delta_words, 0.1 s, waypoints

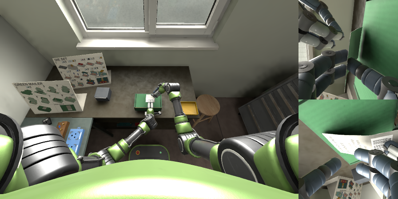R 39 800 481, -61 79 3, -28 -18 -94, 18, tips 0 -18 145, 12 17 147, -12 18 147. L 9 819 412, 1 18 98, 0 98 -18, 0, tips 0 5 144, 12 -7 146, -12 -7 146. Base. Head 0 62. Camera 1688, 0 88 47, 100 0 0

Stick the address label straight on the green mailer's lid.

R left 15 down 20 tipaway 0 open 1t500500500i500500500m500500500 L down 14 near 6 tipnear 9t500478487i500520489m500519490 B500500500 E503500
